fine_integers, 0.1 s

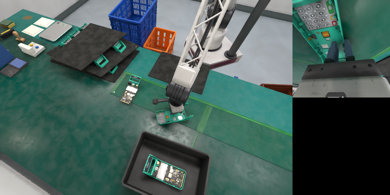R 565 490 16, 0 1 -100, -15 -99 -1, 20. Camera 810 777 740, -16 -49 -86, -94 33 -1
56522,48954,1641,-31235,2383,15,2002

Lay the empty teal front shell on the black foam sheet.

56535,48995,1614,-31287,2324,-11,3
